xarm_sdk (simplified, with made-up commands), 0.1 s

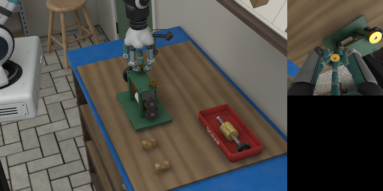R 473 274 152, 0 0 -100, -96 -29 0, 25, tips 0 -20 148, 19 -6 148, 12 17 148, -13 17 148, -19 -7 148. Base. Camera 362 -1067 986, 7 81 -58, 99 -12 -6
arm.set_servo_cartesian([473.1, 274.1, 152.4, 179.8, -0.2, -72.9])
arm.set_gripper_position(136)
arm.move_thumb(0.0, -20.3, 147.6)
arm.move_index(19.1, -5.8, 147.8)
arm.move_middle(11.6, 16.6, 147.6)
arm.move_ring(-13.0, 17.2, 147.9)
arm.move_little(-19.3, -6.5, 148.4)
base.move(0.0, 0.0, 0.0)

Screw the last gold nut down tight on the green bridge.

arm.set_servo_cartesian([472.9, 275.0, 151.2, 180.2, 0.1, -75.9])
arm.set_gripper_position(40)
arm.move_thumb(0.0, -4.3, 139.6)
arm.move_index(-0.9, 0.2, 135.8)
arm.move_middle(0.6, 0.6, 136.6)
arm.move_ring(1.0, -0.9, 135.9)
arm.move_little(-0.3, -0.5, 136.4)
base.move(0.0, 0.1, 0.0)
